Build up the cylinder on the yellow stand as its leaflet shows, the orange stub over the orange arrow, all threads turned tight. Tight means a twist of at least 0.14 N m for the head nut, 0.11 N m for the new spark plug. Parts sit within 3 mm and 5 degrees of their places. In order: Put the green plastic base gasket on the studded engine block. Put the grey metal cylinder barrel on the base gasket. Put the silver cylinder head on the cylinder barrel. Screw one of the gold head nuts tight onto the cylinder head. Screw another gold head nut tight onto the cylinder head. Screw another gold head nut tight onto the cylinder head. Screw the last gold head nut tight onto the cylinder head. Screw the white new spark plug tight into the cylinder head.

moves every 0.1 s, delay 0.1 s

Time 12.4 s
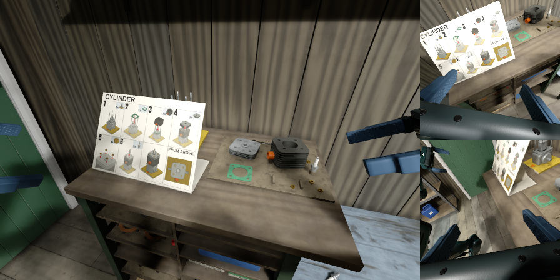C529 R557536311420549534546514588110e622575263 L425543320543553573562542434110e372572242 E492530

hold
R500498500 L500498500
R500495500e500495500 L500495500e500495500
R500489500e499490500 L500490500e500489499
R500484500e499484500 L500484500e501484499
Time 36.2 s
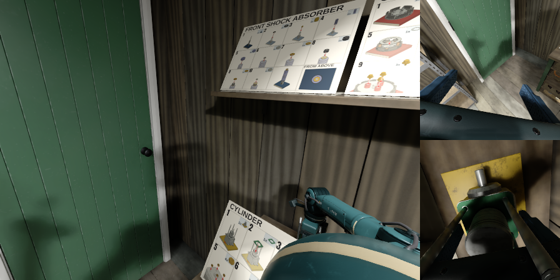C516 R597646390500600500571500571100e592575317 L383548245483553583591542492110e396577152 E450517

R500493500
R500483500
R499471500
R500460500
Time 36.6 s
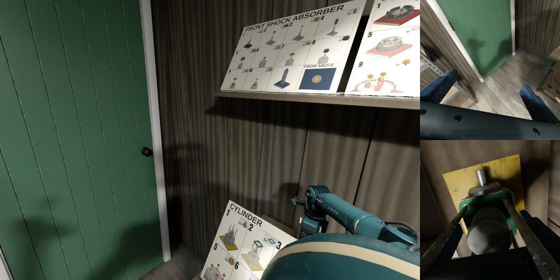C516 R597644390500600501571499571100e593574316 L383548245483553583591542492110e396577152 E450517

R500454500
R500450500
R501450498500502500500
R503453494499506500500
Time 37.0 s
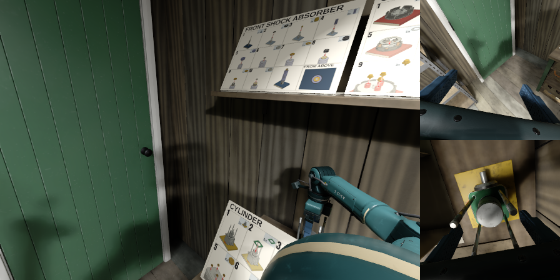C516 R597623390500600501571499571100e596568314 L383548245483553583591542492110e396577152 E450517

R510466483499513500500e505504490
R519485468500521499500
R525501458500528500495
R527508456499532500500
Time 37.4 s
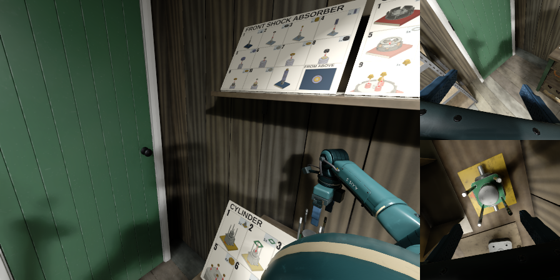C516 R600609385500600501580499560100e599570308 L383548245483553583591542492110e396577151 E450517

R527511456499533500500
R526513456499534500495
R526514457500535500500
R526515457500536500495
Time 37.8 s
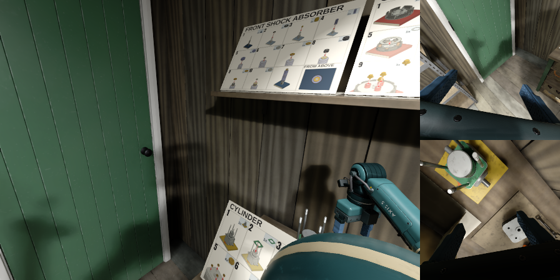C516 R613613363501600501600499509090e602579291 L383548245483553583591542492110e396577152 E450517

R525515457500537500500e495520467
R525515457499538500495e492519469
R525516458499538501500e491516471
R525516458500538500495e490515472
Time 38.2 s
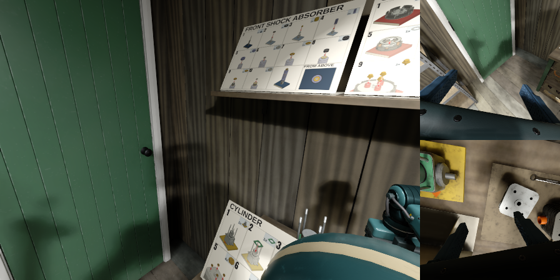C516 R624619343501600500589499453080e600587275 L383548245483553583591542492110e396577152 E450517

R525516458500538500500
R525516458500537500495e494505471
R525517458500536500500e495501472
R526516458500537500495e492504477
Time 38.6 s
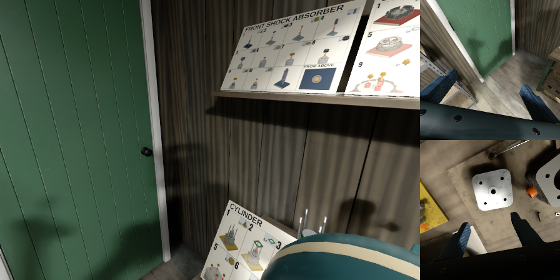C516 R633625327500600500554500416071e596592263 L383548245483553583591542492110e396577152 E450517

R526517458500536500500e490507483
R525517459499534499495e491507486
R525517458499533499500e492505488
R525517459500531500495e494503490
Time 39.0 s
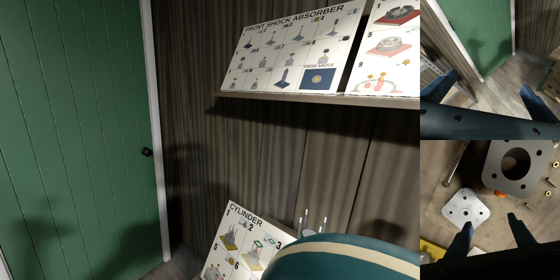C516 R645634305500600500495500400060e592594255 L383548245483553583591542492110e396577152 E450517

R524516461500528500500e496501492
R521514465500524499495e498500494
R517511471500516499500
R512508479500507500500
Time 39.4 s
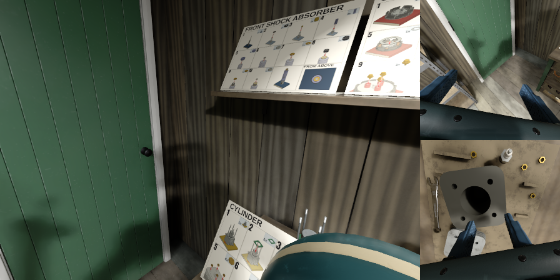C516 R655641288500600500453500412050e590595251 L383548245483553583591542492110e396577152 E450517

R508505488
hold
hold
R500499500
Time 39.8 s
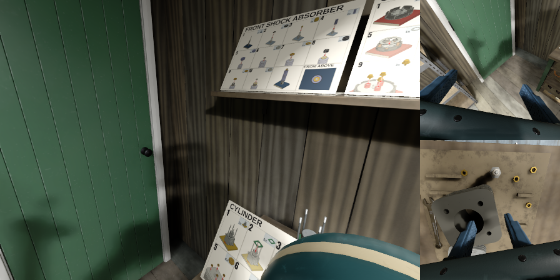C516 R658644282500600500448500415050e590594250 L383548245483553583591542492110e396577152 E450517

hold
hold
R499505500
R499511500
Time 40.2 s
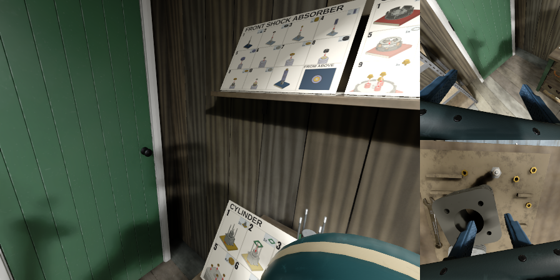C516 R658643282500600500448500415050e590594250 L383548245483553583591542492110e396577152 E450517

R499516500
R500518500
R500516500
R500512500
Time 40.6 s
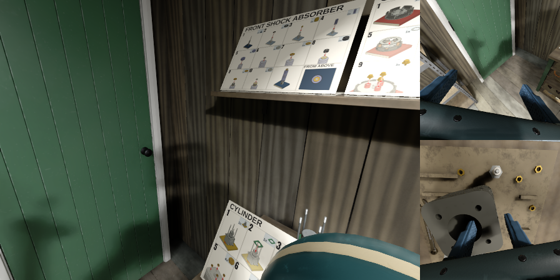C516 R658650282500600500448500415050e590595251 L383548245483553583591542492110e396577152 E450517

R500507500
R500504500
hold
hold
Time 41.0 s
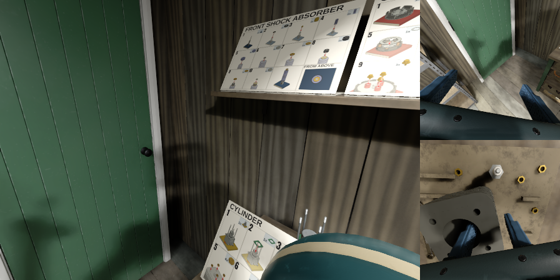C516 R658654281500600500448500415050e589596251 L383548245483553583591542492110e396577152 E450517

R500500501500500500460
hold
R500500500
hold
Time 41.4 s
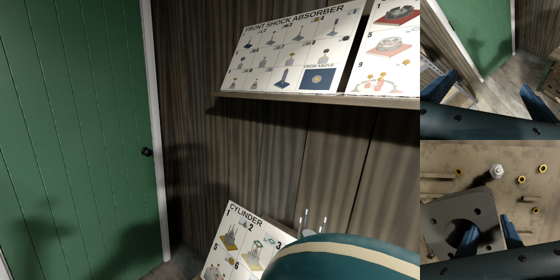C516 R658654282500600500448500415032e589596252 L383548245483553583591542492110e396577152 E450517

hold
hold
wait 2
R500488500e500500499
R499476501500499500500e501497497
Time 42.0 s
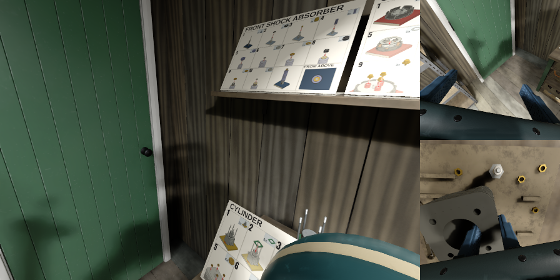C516 R658654282500600500448500415030e589596252 L383548245483553583591542492110e396577152 E450517

R496460511501495499500e504493496
R492451523503490497500e504493495
R485446531504487498500e504495499
R482450536503485499500e505495504
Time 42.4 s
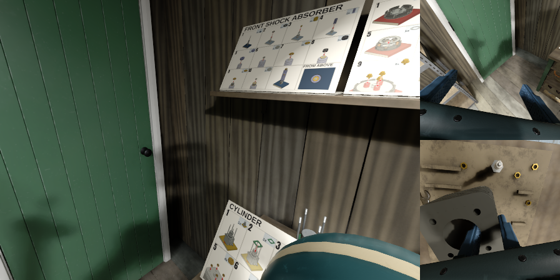C516 R655642285499600497454497411030e590594251 L383548245483553583590542492110e396577151 E450517

R481455539503484498500
R479460540503484499500
R478461541503483499500
R477463542503482499500e512486511
